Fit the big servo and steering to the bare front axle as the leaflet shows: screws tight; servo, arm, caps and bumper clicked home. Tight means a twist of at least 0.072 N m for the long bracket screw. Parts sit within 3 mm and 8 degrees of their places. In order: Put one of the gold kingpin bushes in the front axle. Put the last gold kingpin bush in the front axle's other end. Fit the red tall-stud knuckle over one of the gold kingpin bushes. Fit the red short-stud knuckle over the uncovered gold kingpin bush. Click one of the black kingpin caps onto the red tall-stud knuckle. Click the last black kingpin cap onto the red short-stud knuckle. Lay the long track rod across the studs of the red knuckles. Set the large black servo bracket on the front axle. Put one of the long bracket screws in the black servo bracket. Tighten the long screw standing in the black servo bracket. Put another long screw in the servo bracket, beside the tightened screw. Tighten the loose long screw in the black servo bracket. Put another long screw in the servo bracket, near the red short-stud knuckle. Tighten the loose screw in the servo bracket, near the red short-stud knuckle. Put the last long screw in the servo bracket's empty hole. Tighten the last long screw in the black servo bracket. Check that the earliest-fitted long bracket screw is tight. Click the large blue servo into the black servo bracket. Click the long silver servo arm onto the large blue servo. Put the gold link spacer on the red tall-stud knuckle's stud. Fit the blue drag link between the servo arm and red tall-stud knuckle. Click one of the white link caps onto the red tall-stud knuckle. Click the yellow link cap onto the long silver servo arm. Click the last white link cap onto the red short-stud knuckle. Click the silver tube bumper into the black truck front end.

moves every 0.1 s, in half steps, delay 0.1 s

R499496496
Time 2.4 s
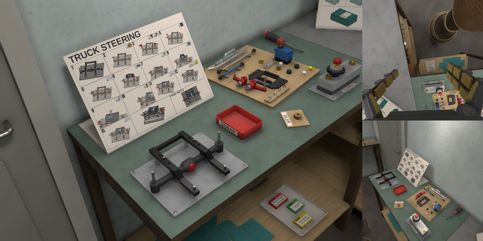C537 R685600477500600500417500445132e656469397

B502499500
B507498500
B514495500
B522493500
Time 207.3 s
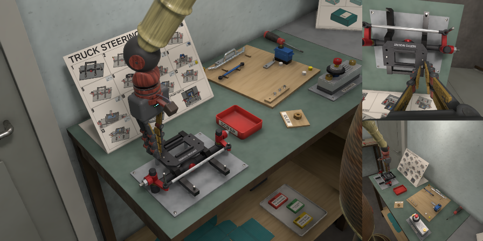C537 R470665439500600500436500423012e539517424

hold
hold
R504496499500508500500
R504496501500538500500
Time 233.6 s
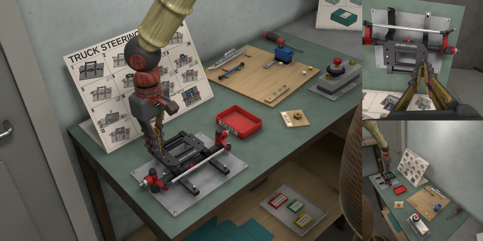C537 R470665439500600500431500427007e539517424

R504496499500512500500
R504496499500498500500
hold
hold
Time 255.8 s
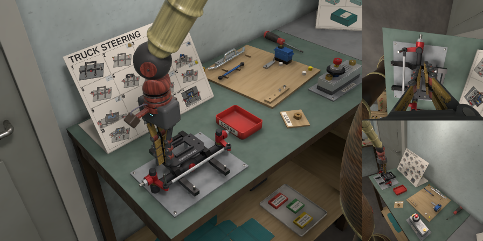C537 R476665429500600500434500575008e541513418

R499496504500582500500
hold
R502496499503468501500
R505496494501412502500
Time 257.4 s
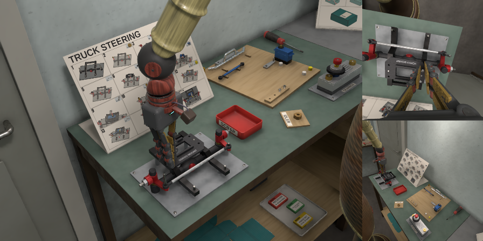C537 R479665429500600500434500425009e542512418

R496496495500614500500
R495496497500622500500
R496496499501622502497
R494496500501622502500
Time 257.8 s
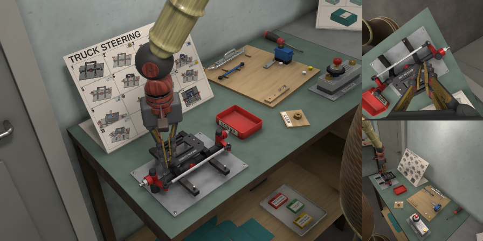C537 R477665428501600500400501497008e542513418

R494496502501622502500
R495496504500622500500
R497496505500622500500
R498496507503618501505
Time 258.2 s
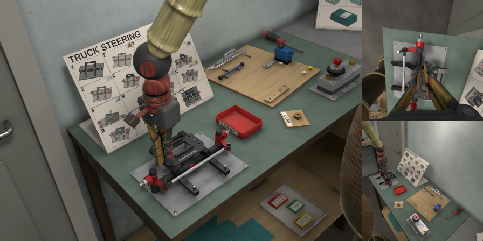C537 R476665429501600499434501575007e541513418

R499494504503582501500
R501494502501536502500
hold
hold
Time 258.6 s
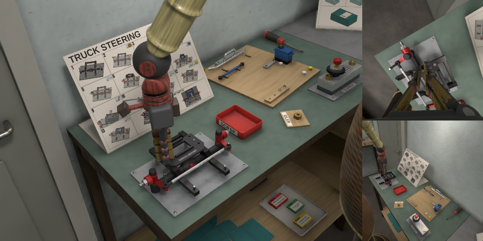C537 R476665430500600500478500597007e541513419

hold
hold
R505498496500450500500
R506496494500400500500
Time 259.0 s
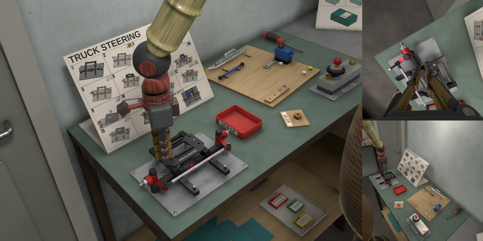C537 R476665430500600500474500597012e541513419

R508496493500378500500
R509496495500378500500
R509496495500378500500
R510496497500378500500
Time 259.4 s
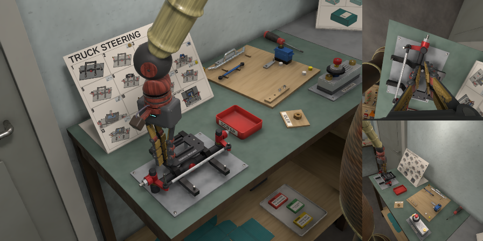C537 R477665429500600500409500542012e541513418

R510496499500378500500
R511498501498380501500
R509496501498380501500
R509496503500386500495
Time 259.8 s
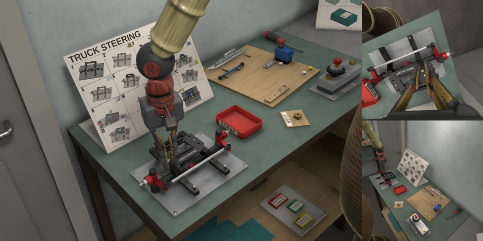C537 R478665428500600500410500457012e542512418

R507496502500428500500
R504498499500482500500
R499498498500544500500
R497496497500592500500
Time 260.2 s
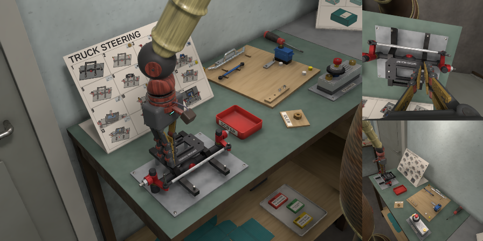C537 R479665429500600500432500427008e542512418

R495496497500616500500
R493496498501622502500
R494496500503622501500
R494496502501622502500
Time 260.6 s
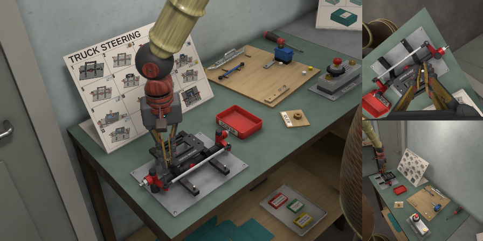C537 R477665428500600500400500501008e542512418

R495496504501622502500
R495496506501622502500
R498496507500622500500
R498496507500614500505
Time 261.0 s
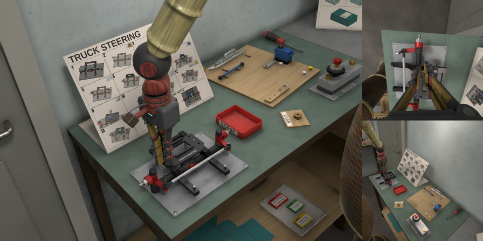C537 R476665429500600500438500578008e541513418

R499496504503572501500
R503496501503520501500
R503496497501454502500
R506496494500404500500
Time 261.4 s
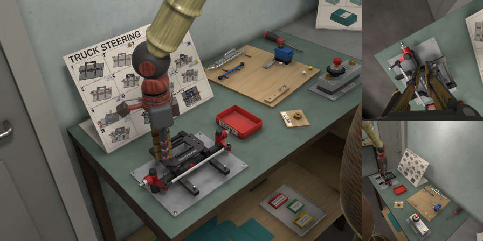C537 R476665430500600500471500596013e541513419

R506494494500382500500
R509496495500378500500
R509496495498378501500
R511496496498378501500
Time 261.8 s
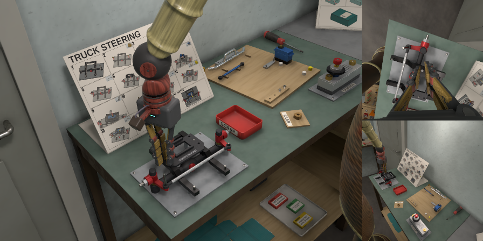C537 R476665429500600500409500542013e541513418

R510496499500380500500
R511496501500380500500
R509496501498378501500
R509498503498386501495
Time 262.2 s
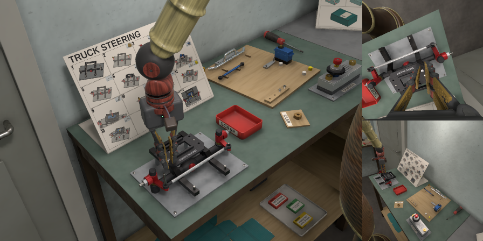C537 R478665428500600500410500457013e542512418

R507498502500428500500
R504496501500482500500
R499496498500544500500
R497496497500592500500
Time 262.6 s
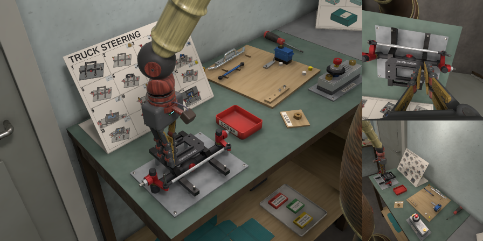C537 R479665429500600500426500432008e542512418

R494496495503616501500
R495496497503622501497
R494496500501622502500
R494496502501622502500
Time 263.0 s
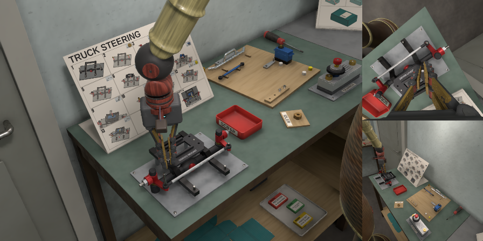C537 R477665428500600500401500512008e541513418

R495496504501622502500
R495496504501622502500
R497496505501622502500
R498496507501614502505
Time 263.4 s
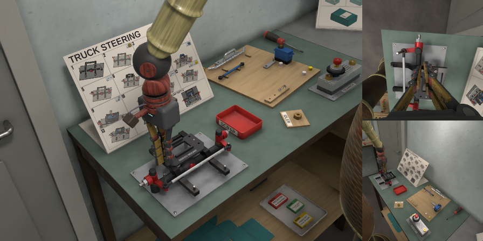C537 R476665429500600500438500578007e541513418

R499496504500572500500
R501496502500520500500
R503496497501456502500
R505494494501404502500
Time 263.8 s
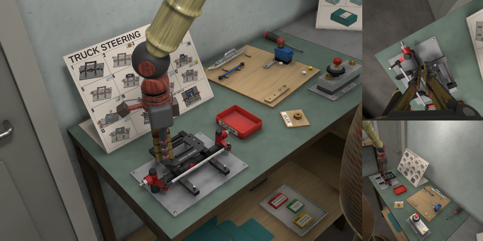C537 R476665430501600499472501596008e541514419

R506496494501380502500
R509496495500378500500
R511496496500378500500
R511496496500378500500
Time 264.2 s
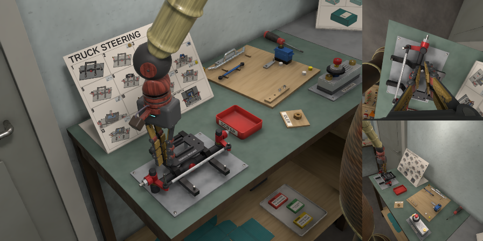C537 R476665429500600500409500542012e541513418

R510496499498378501500
R510496499498378501500
R509496501500380500500
R509498503500388500495
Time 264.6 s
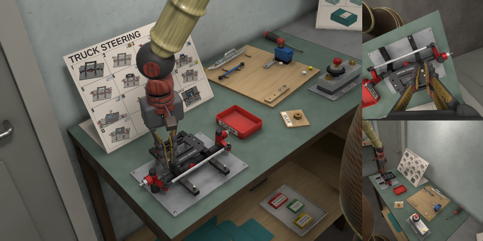C537 R478665428500600500410500456012e542512418

R505498503500428500500
R504496501500480500500
R499496498500544500500
R499496496500594500500
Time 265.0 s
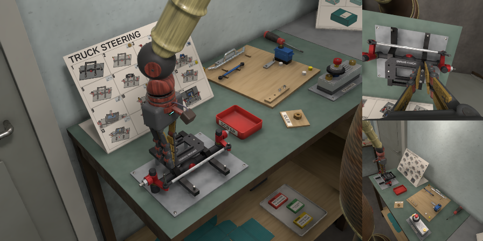C537 R479665429500600500432500426012e542512418

R497496497500616500500
R494496495501620502500
R495496497501622502500
R494496500500622500500
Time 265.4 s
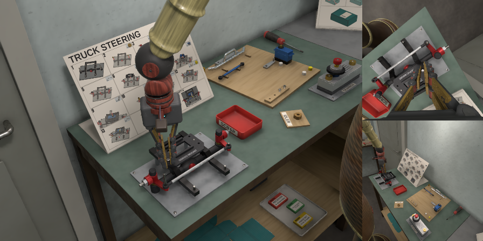C537 R477665428500600500400500501008e542513418

R494496502500622500500
R495496504501622502500
R497496505503622501500
R497496505503614501505
